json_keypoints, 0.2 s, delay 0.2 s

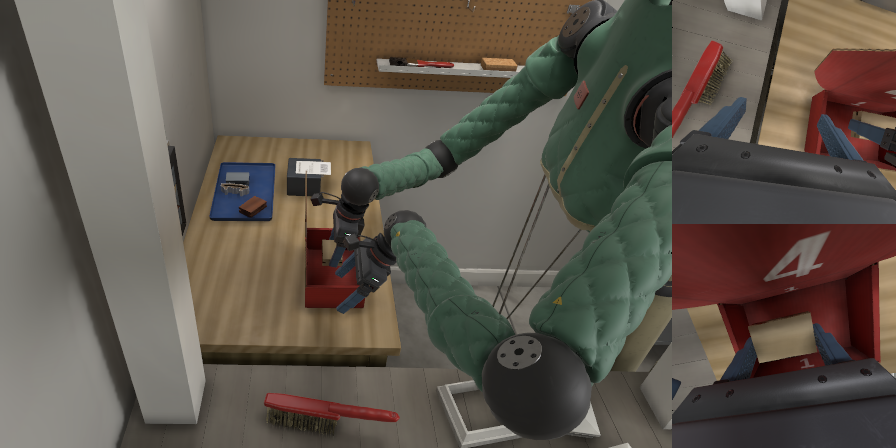R 659 11 894, 24 1 -97, 8 -100 0, 74. L 634 191 940, 56 3 -82, 7 -100 1, 100. Base. Camera 663 1015 1771, 0 -79 -62, -100 -4 6
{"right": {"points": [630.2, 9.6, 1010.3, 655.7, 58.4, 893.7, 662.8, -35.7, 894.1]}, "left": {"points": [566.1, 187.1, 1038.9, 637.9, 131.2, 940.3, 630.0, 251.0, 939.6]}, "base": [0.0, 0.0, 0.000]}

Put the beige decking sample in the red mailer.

{"right": {"points": [628.1, 29.0, 1006.8, 654.1, 74.8, 890.4, 660.7, -12.7, 890.5]}, "left": {"points": [566.0, 186.6, 1039.2, 637.7, 130.6, 940.5, 629.8, 250.4, 939.9]}, "base": [0.0, -0.1, -0.001]}
